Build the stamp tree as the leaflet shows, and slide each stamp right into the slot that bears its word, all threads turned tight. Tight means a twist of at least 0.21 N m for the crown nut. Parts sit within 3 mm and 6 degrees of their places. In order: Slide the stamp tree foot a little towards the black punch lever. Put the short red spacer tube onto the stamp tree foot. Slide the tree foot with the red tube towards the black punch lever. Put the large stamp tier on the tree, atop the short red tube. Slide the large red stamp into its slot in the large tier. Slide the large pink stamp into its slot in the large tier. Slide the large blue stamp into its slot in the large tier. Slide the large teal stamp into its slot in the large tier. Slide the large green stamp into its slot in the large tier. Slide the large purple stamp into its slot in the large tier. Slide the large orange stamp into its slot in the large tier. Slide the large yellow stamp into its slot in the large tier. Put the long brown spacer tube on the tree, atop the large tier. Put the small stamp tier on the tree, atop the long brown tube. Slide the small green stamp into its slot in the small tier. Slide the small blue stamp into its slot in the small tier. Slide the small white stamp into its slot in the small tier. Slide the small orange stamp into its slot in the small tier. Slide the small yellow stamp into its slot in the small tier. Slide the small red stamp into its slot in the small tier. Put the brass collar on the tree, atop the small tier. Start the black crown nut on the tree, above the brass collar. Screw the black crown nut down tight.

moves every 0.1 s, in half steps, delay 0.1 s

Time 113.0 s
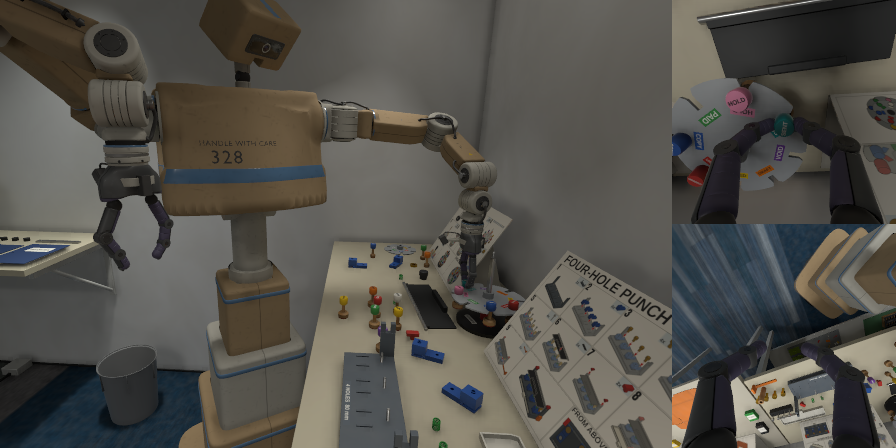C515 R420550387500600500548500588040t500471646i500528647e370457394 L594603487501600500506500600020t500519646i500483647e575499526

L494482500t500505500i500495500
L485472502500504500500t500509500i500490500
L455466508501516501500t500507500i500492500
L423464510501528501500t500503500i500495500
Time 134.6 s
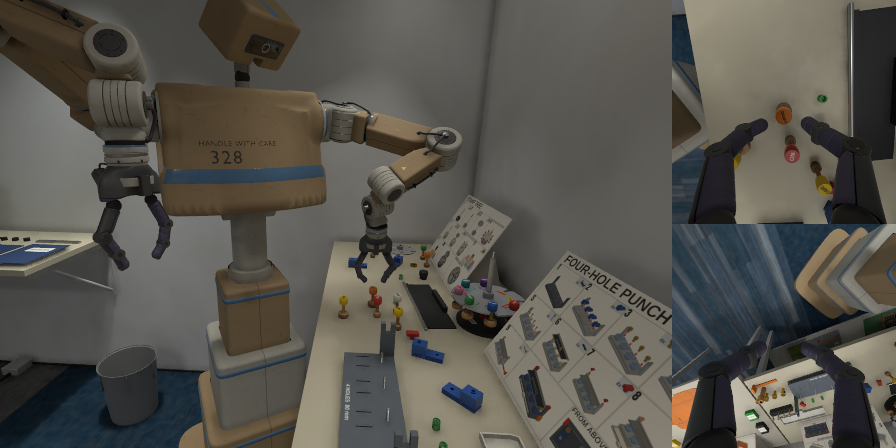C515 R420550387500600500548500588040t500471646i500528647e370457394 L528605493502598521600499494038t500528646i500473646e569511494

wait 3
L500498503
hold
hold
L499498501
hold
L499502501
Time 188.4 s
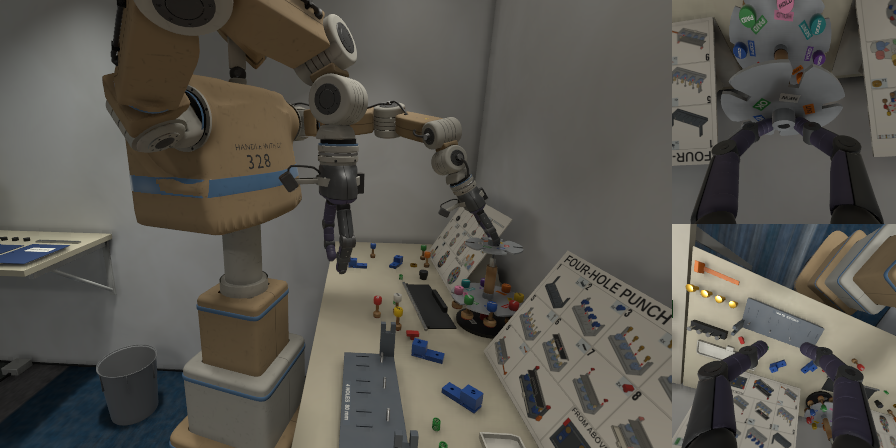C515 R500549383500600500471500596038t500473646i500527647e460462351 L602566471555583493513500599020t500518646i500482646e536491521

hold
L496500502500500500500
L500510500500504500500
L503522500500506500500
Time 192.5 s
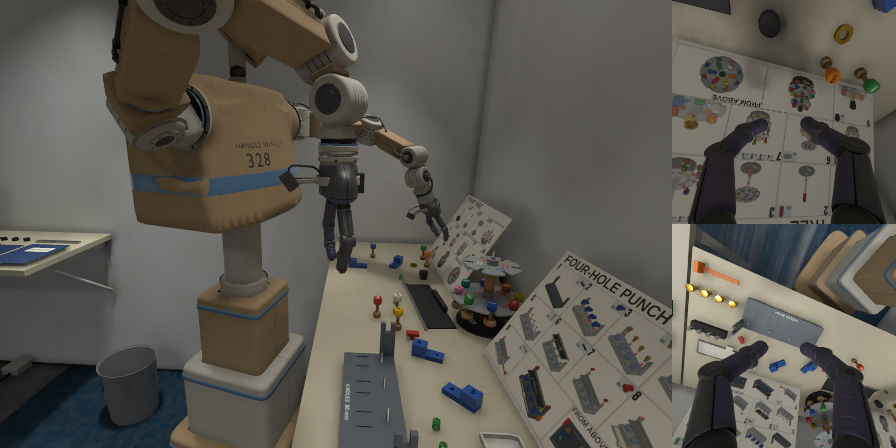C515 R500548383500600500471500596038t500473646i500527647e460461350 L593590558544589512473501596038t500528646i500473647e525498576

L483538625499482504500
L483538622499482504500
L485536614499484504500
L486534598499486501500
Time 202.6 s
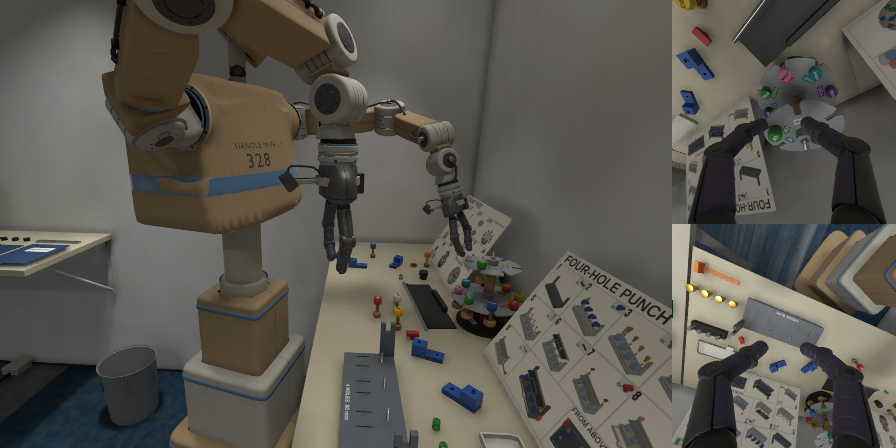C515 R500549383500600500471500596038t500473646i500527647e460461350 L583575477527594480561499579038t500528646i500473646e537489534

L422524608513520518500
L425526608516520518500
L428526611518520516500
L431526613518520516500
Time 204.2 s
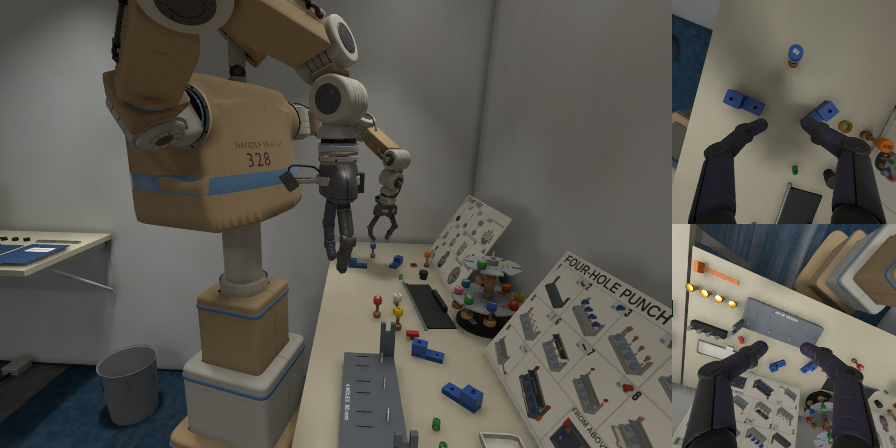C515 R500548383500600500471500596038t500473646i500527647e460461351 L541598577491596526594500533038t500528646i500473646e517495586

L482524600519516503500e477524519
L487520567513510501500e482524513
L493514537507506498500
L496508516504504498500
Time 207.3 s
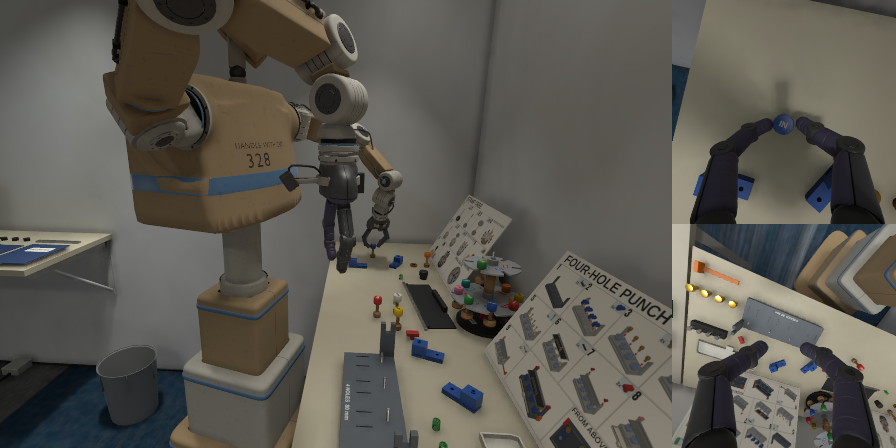C515 R500548383500600500471500596038t500473646i500527647e460461351 L538613599491591540598500521024t500521646i500481647e515507587

Lt500498500i500501500
Lt500496499i500507498
Lt500492497i500514494
Lt500488495i500520491
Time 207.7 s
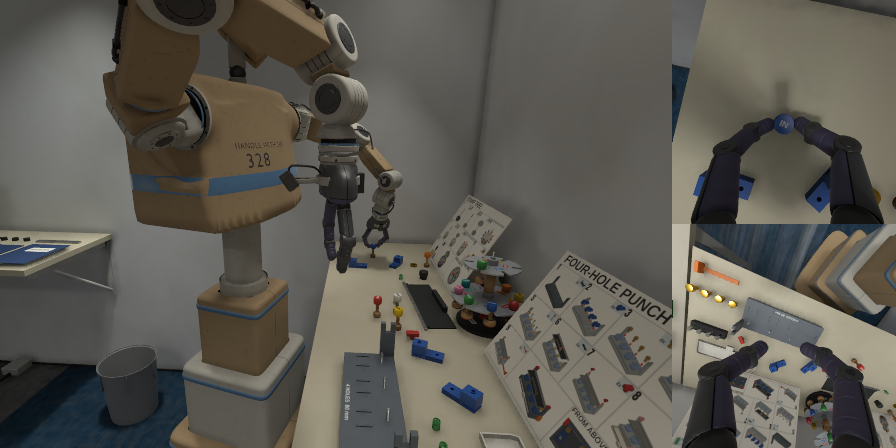C515 R500548383500600500471500596038t500473646i500527647e460461351 L538613599491591540598500521021t500519646i500482647e515507587

Li500518492
L499490499t500487495i500518493
L499480499
L497460497
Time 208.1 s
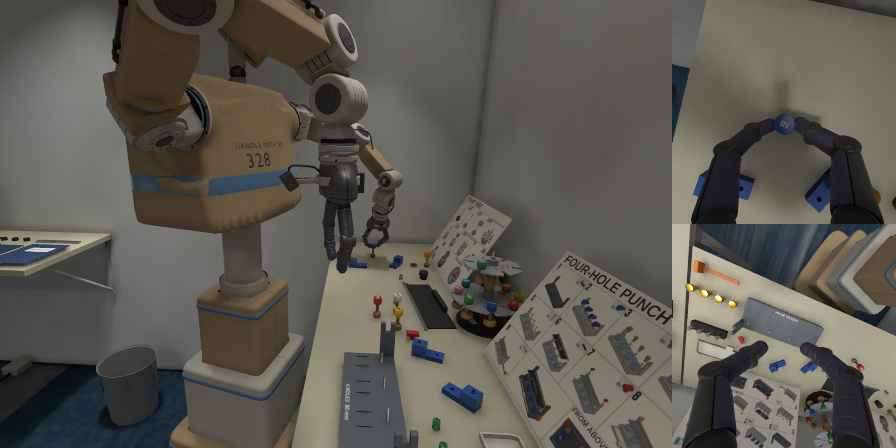C515 R500548383500600500471500596038t500473646i500527647e460461351 L538613599491591540598500521018t500519645i500484646e515507587

L496436499
L497422500
L497418500
L497430500
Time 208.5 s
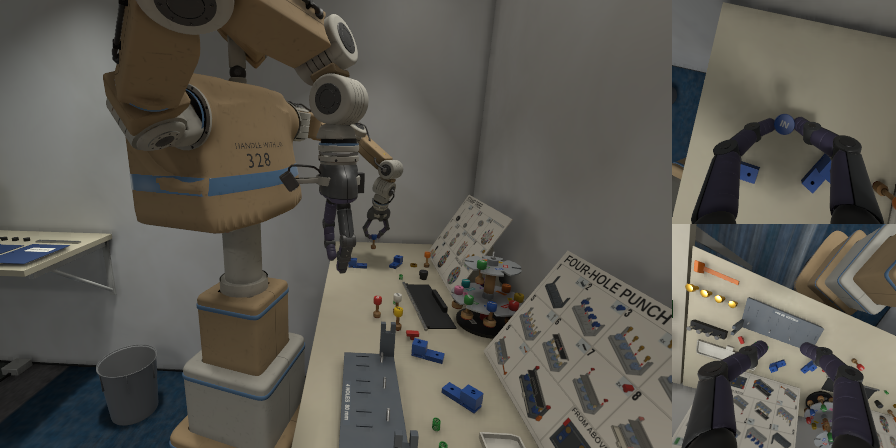C515 R500548383500600500471500596038t500473646i500527647e460461351 L538602599492591540598500521018t500518645i500483646e511501592

L496450499
L496472499
hold
L499494499
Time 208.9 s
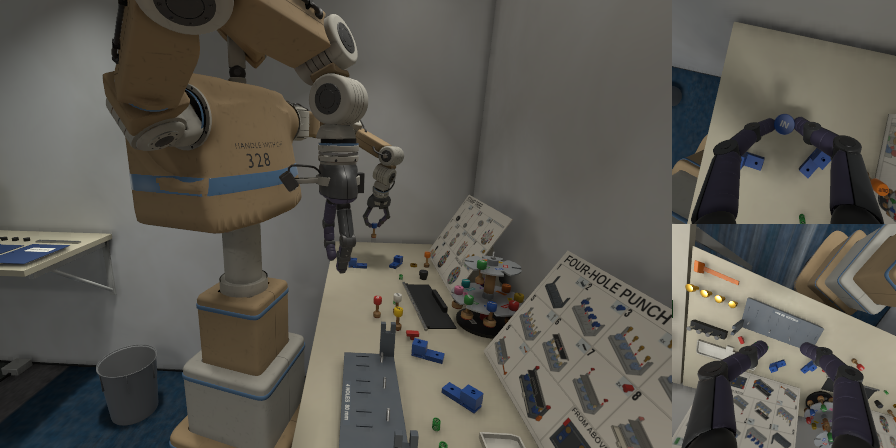C515 R500548383500600500471500596038t500473646i500527647e460461351 L538591599492591540598500520018t500518645i500483646e507498594

hold
hold
B500498495
B500493482
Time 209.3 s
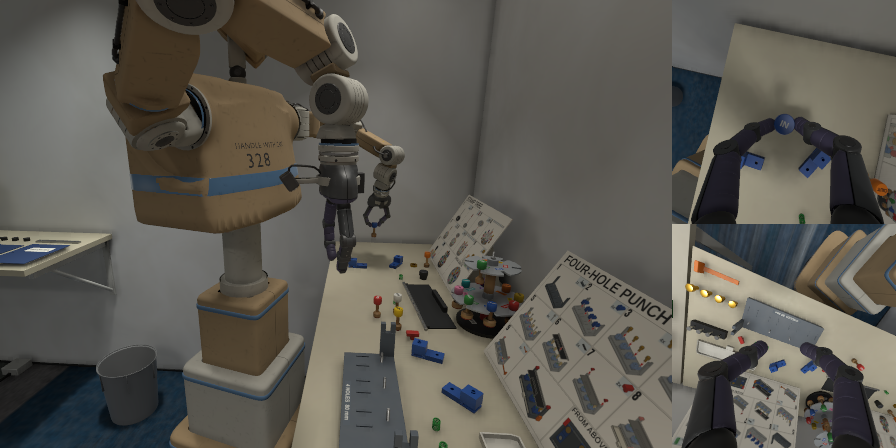C515 R500548383500600500471500596038t500473646i500527647e460461351 L538591599491591540598500521018t500518645i500483646e508498594

B500487464
B499483449
B499479440
B499478439
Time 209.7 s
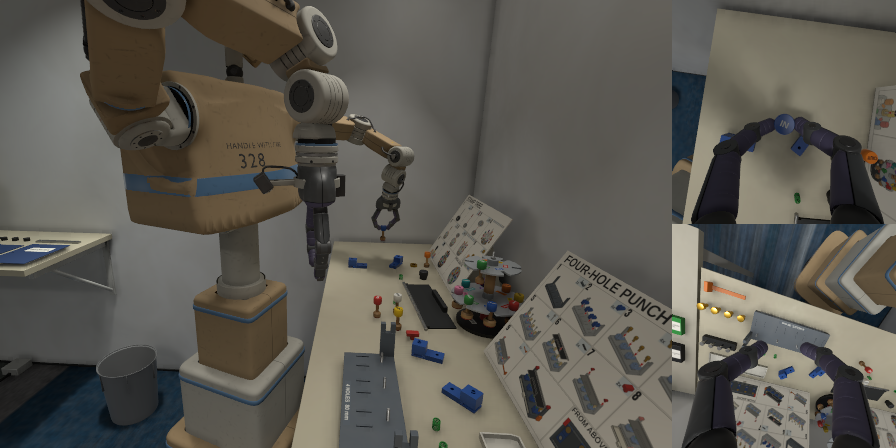C515 R490548373500600500480500598038t500473646i500527647e447462344 L548591585495591540599500511018t500518645i500483646e517498583

B500481445
B500486459
B500492477
hold
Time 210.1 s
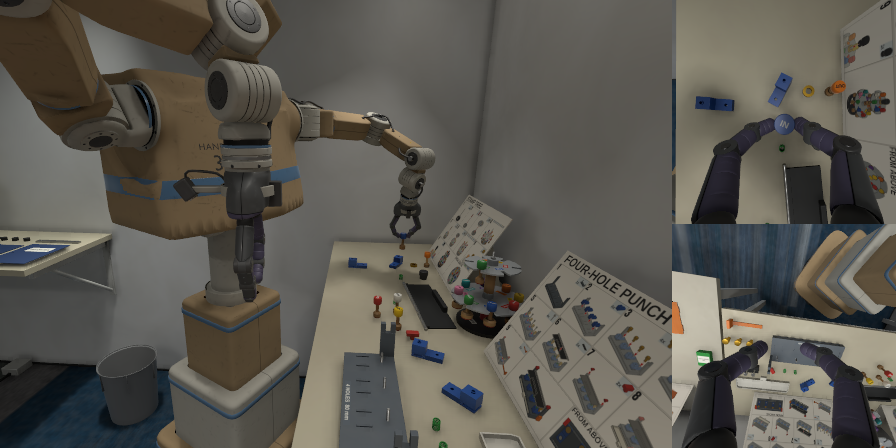C515 R471549359500600501495499600038t500473646i500527647e425461337 L561590558502591541600500496018t500518645i500483646e531498562

hold
hold
hold
hold
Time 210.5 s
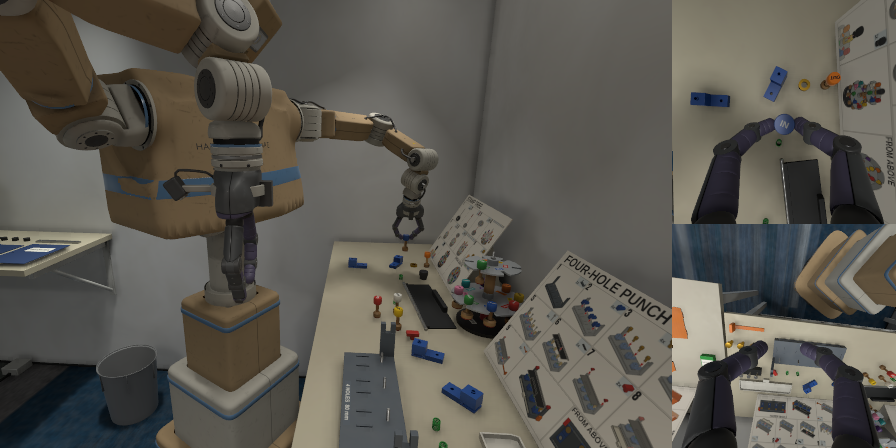C515 R470548358500600500497500600038t500473646i500527647e423461337 L563591557502591541600500495018t500518645i500483646e532498560

hold
hold
hold
hold
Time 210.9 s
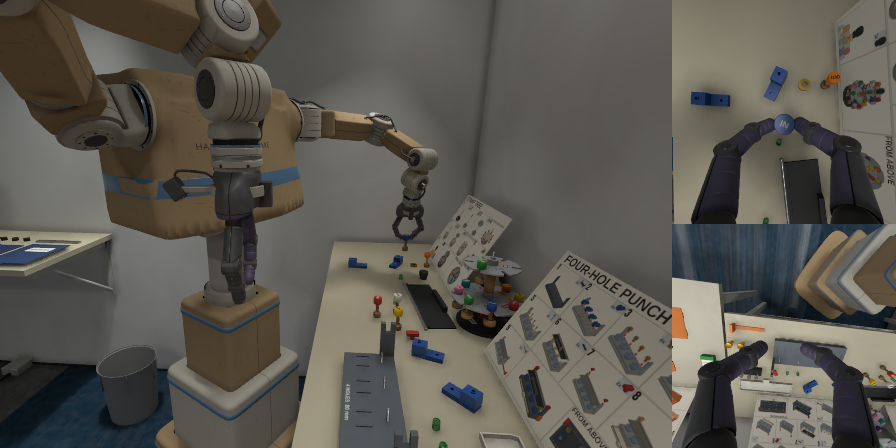C515 R470548358500600500497500600038t500473646i500527647e423461337 L563591556502591541600500495018t500518645i500483646e532498560

hold
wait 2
L497494494500502500500
L498488476500512500500
L501480452500524500500e518486481
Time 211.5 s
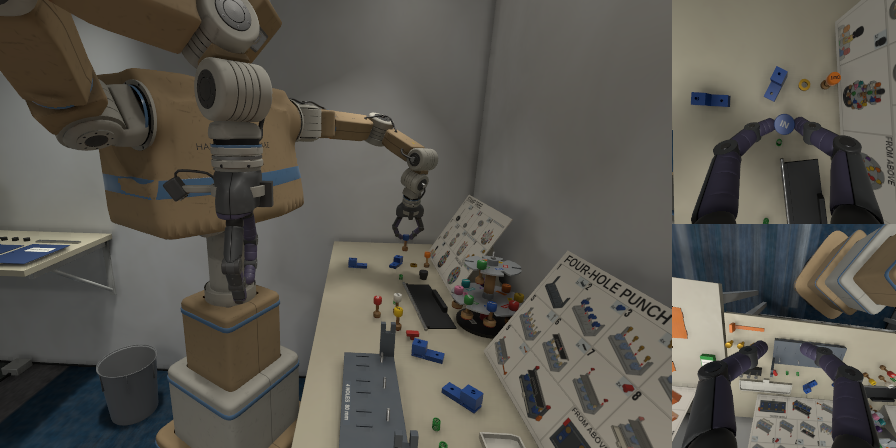C515 R470548358500600500497500600038t500473646i500527647e423461337 L562591556502591541600500494018t500518645i500483646e532498560

L502470421500538500500e530474462
Re504500501 L506460396501550499500e537464445
L505458385500556500500e540460430
L505458382500558500500e535458429
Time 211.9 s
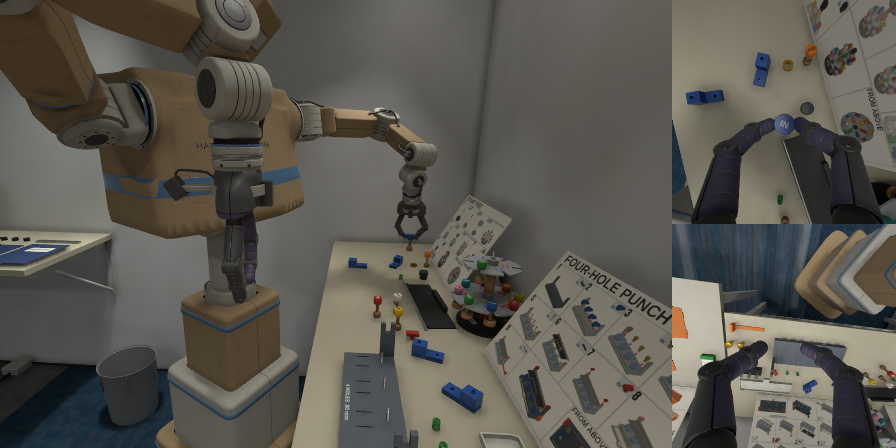C515 R470549358500600500497500600038t500473646i500527647e423461337 L564584538515591538593500464018t500518645i500483646e539491549

L505456379500560500500e532450418
L506454381500560500500e525442411
L512454381499562501500e515446422
L519454382499562501500
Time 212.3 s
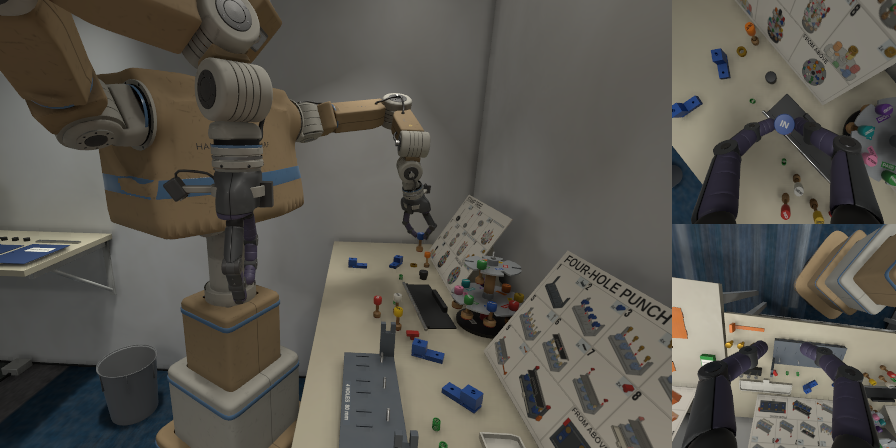C515 R470549358500600500497500600038t500473646i500527647e423461337 L566577516529591530573500431018t500518645i500483646e543483536

L529454386500562500500
L541454394500560500500
L555454396500562500500
L564456404500560500500
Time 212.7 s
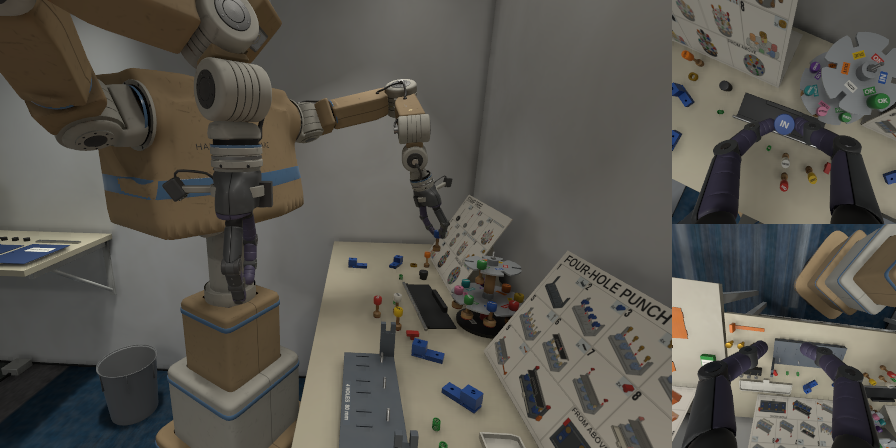C515 R470548358500600500497500600038t500473646i500527647e423461337 L573568491538591515535501406018t500518645i500483646e544475524

L571454405497562500500
L572454406497562500500
L574458411499560499500e504508463
L575466409499560499500e505516450
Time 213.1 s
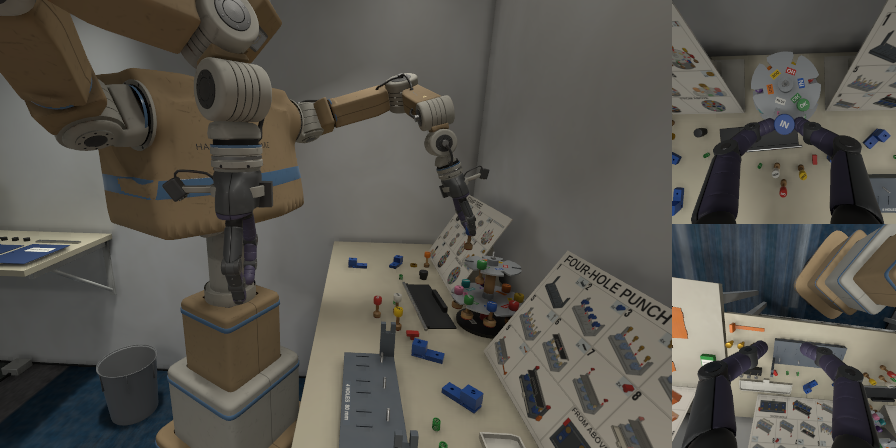C515 R470548358500600500497500600038t500473646i500527647e423461337 L588559470540592497491501400018t500518645i500483646e544473518

L573498412497558497500
L565534421497552497500
L542572452499534499500
L520592478499516499500
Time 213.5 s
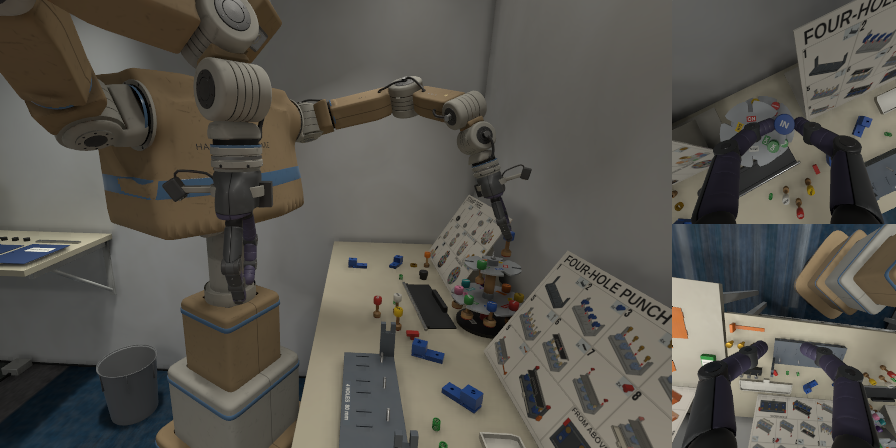C515 R470548358500600500497500600038t500473646i500527647e423461337 L603559450535592481452500412018t500518645i500483646e545478505

L506582497497506497500
L499556504
L498530509
L497510506
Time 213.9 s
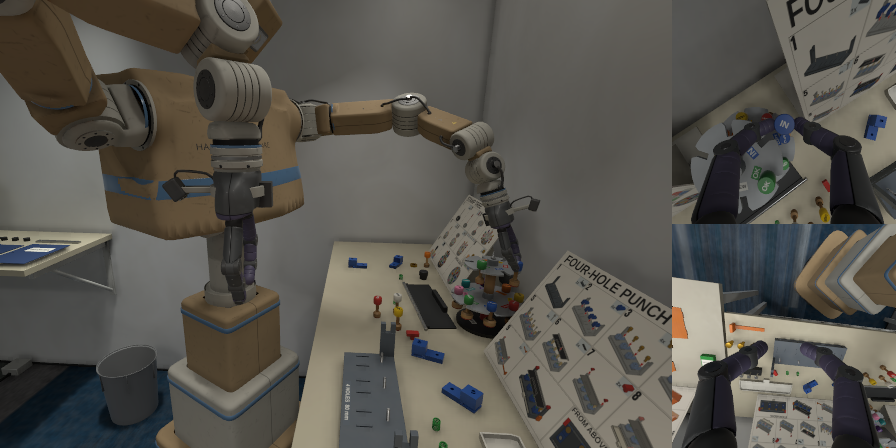C515 R470548358500600500497500600038t500473646i500527647e422461337 L606575447534591477444500417018t500518645i500483646e546489500

hold
hold
hold
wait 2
L497498503
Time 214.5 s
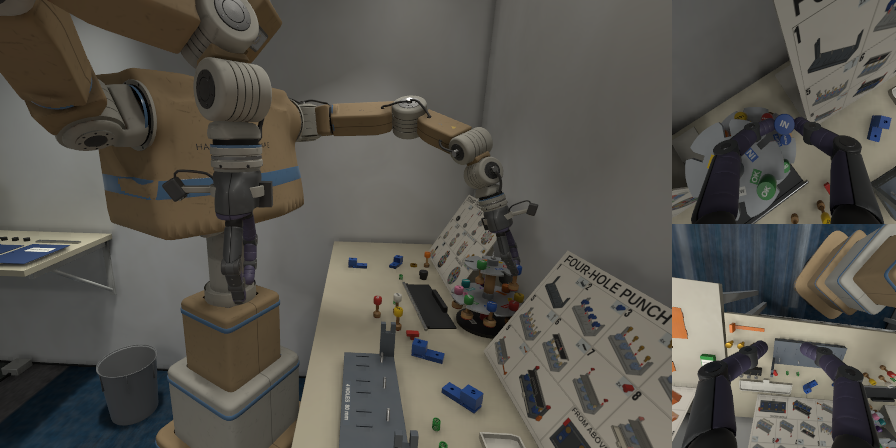C515 R470548358500600500497500600038t500473646i500527647e423461337 L606577447534591477445500417018t500518645i500483646e546490501

hold
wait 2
L492504520501500501500
L489510539503500503500
L491510546
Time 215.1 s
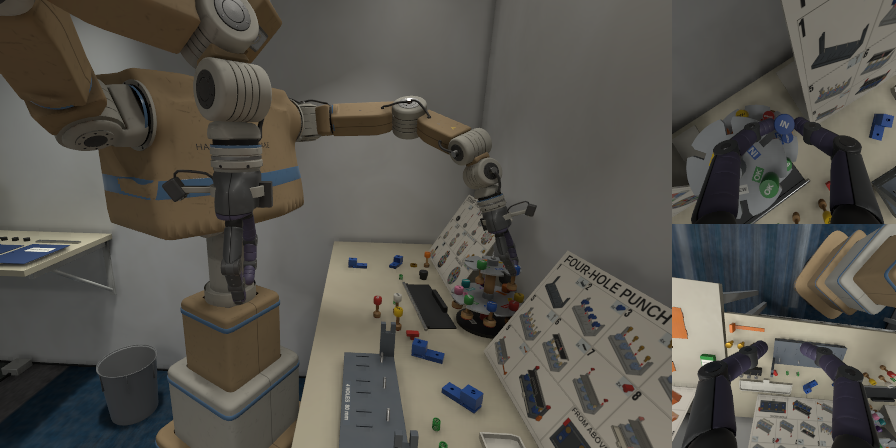C515 R470549358500600500497500600038t500473646i500527647e423461337 L605578451533592478445500417018t500518645i500483646e547490504

L492504541
L493504534
L496504528
L495502517
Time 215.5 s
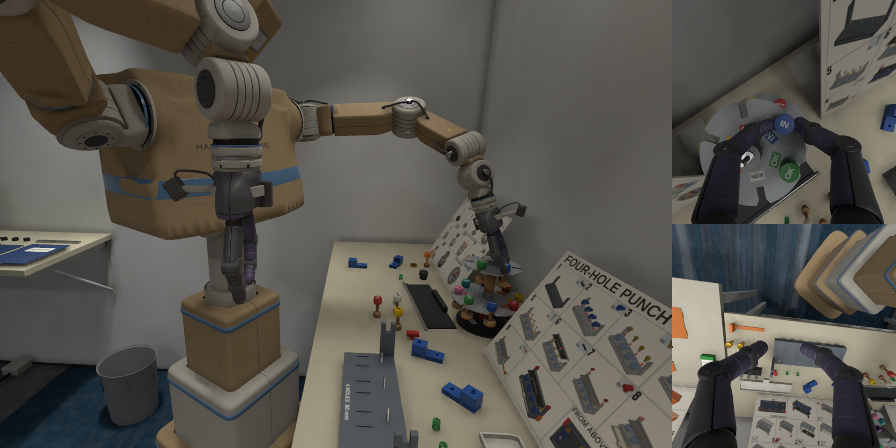C515 R470548358500600500497500600038t500473646i500527647e423461337 L604580458533592478445500417018t500518645i500483646e547490510

hold
hold
hold
Lt500490496i500513495
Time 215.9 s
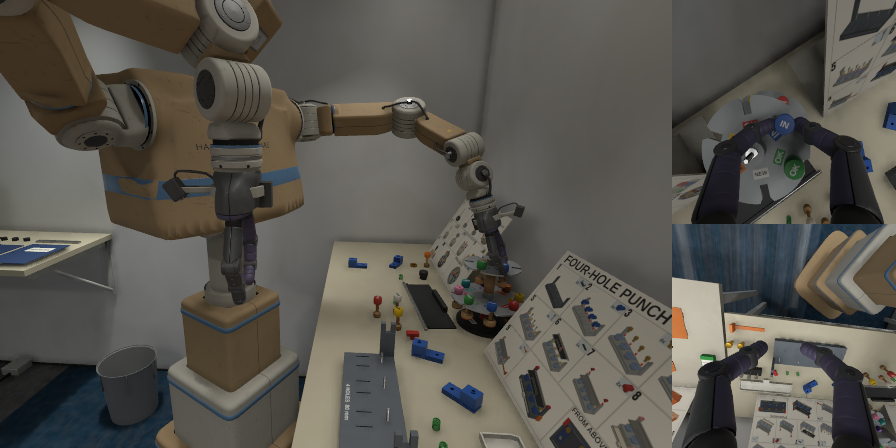C515 R470549358500600500497500600038t500473646i500527647e423461337 L604580459533592478445500417018t500518645i500484646e548490511

Lt500497499i500505499
L499498504t500501500i500499500
Lt500503500i500497500
Lt500505500i500495500
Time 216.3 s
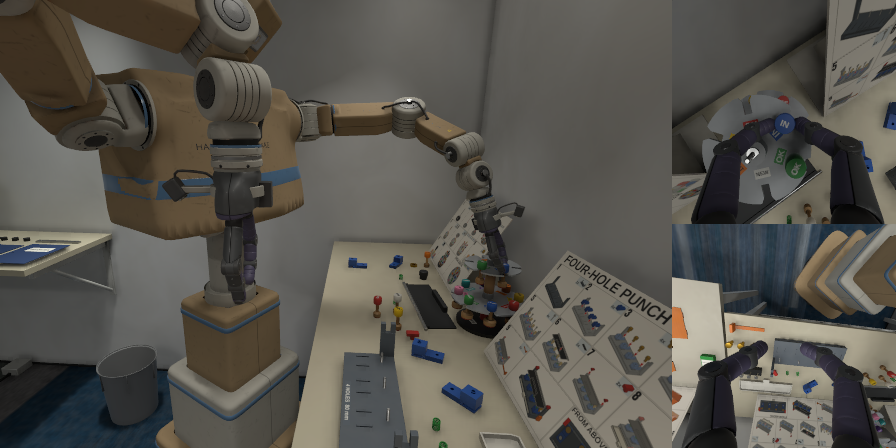C515 R470548358500600500497500600038t500473646i500527647e423461337 L604580459533592478445500417021t500520646i500483646e548490512

L497496500t500508500i500490500
Li500489500
Lt500503500i500490500
Li500496500
